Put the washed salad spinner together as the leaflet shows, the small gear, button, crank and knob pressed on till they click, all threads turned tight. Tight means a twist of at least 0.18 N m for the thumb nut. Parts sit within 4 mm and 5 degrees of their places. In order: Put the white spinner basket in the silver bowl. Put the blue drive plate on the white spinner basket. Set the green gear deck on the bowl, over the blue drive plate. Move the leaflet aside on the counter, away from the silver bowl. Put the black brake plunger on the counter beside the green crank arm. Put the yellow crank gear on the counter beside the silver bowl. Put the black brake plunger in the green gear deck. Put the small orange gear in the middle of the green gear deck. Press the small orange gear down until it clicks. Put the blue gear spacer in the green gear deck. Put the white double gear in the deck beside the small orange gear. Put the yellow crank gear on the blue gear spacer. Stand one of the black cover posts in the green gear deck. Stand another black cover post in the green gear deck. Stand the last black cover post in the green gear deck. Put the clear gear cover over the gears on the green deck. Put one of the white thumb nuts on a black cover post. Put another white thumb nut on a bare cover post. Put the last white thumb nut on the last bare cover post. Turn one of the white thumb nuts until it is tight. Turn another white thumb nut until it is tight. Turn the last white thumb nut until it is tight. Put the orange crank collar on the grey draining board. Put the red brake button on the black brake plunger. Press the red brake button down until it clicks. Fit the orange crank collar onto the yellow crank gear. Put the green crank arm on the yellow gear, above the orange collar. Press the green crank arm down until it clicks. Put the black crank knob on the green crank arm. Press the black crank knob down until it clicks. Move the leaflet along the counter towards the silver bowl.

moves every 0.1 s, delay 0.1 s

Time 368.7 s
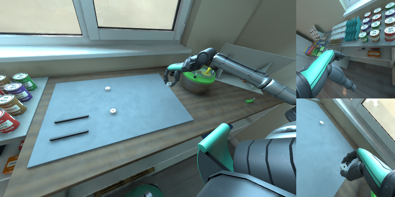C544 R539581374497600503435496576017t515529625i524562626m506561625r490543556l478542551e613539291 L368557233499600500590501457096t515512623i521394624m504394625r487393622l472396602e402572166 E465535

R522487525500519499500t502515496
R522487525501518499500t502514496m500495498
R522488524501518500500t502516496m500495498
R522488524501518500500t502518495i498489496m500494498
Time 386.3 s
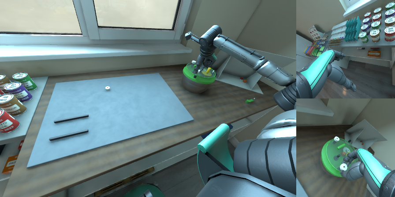C544 R580569393503600504572495570017t516528625i524561626m506560624r490543555l478542551e607533301 L368557233499600500590501457096t515512623i521394624m504394625r487393622l472396602e402572167 E465535

R501496500
R501497500500500502500
R502499499501500504500t501515496i499490497m500497499
hold
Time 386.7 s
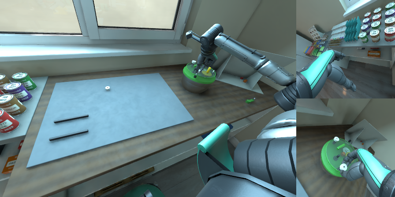C544 R581568393501600503572497569017t515528625i524561626m506560625r490543555l478542551e607533301 L368557233499600500590501457096t515512623i521394624m504394625r487393622l472396602e402572166 E465535

hold
R500501500m500496498
R500502500
R500503500
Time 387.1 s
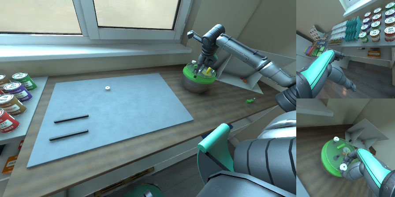C544 R581568393499600504572498570018t515529625i525561626m506561625r490543555l478542551e608533300 L368557233499600500590501457096t515512623i521394624m504394625r487393622l472396602e402572166 E465535

R500503500
R500503500t503515496i497489496
Rt503517495i497488496m500495498
Rt503519495i497487496m500494498
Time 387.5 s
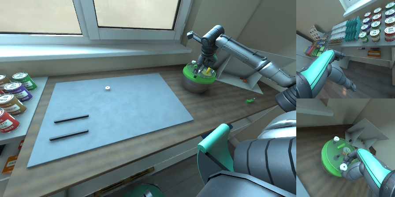C544 R581569393499600505572497569017t515528625i524561626m506561625r490543555l478542551e608533300 L368557233499600500590501457096t515512623i521394624m504394625r487393622l472396602e402572167 E465535

Rt503520494
hold
R501503499
hold
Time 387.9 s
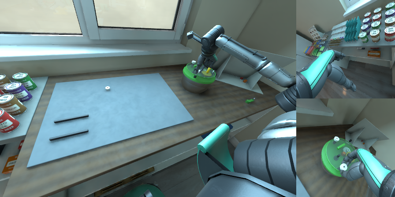C544 R581569393499600505572497570017t515529625i524561626m507560625r490543555l478542551e608533300 L368557233499600500590501457096t515512623i521394624m504394625r487393622l472396602e402572167 E465535

R502503500
R501503501
hold
hold
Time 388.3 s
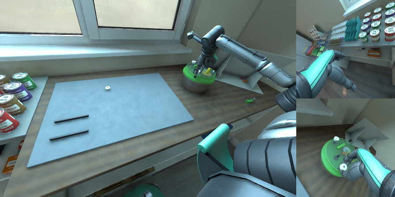C544 R581569393499600504572498569017t515529625i524561626m507560625r490543555l478542551e608533300 L368557233499600500590501457096t515512623i521394624m504394625r487393622l472396602e402572167 E465535

R499499500t502514496i498489496m499496498
hold
hold
R500501500m500496499
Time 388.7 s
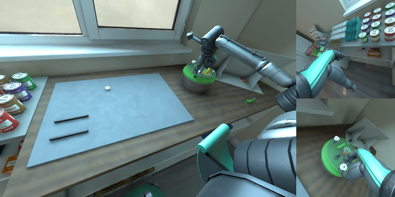C544 R581569393499600504572498569017t515528625i524561626m506560625r490543555l478542551e607533300 L368557233499600500590501457096t515512623i521394624m504394625r487393622l472396602e402572167 E465535

R500502500
R500502499
hold
hold
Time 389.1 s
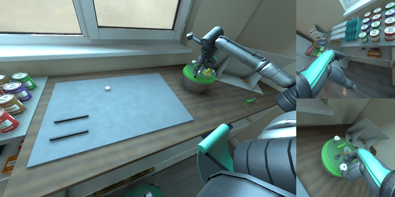C544 R581570393499600504572498569018t515528625i524561626m506561625r490543555l478542551e608533300 L368557233499600500590501457096t515512623i521394624m504394625r487393622l472396602e402572166 E465535

hold
R500501500
R500502500t502511498i498492498m500497499
Rt501504499i499497499m500499499
Rt500499500i500501500m500501500
Rt500499500i500501500m500501500
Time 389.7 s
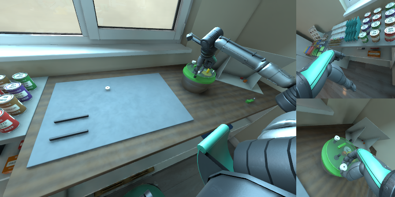C544 R581570393499600504572498570019t515528625i524562626m506561625r490543555l478542551e608534300 L368557233499600500590501457096t515512623i521394624m504394625r487393622l472396602e402572167 E465535

Rt500498500i500502500m500502500
Rt500498500i500502500m500503500
Rt500495499i500507499m500507500r500499501l500499501
Rt500494499i500509499m500508500l501497503
Rt500497500i500507499r500498506l500499504
Rr500499504l500499503
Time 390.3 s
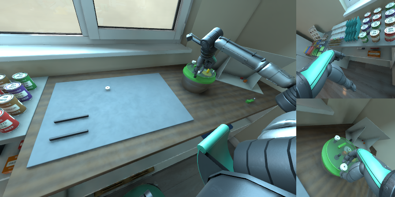C544 R581571393499600504572498570031t515523624i524569626m506568625r490542556l478541551e608533300 L368557233499600500590501457096t515512623i521394624m504394625r487393622l472396602e402572166 E465535

Ri499500500r500498507l501500506
Rt500501500
Rr500499505
Rl500500502
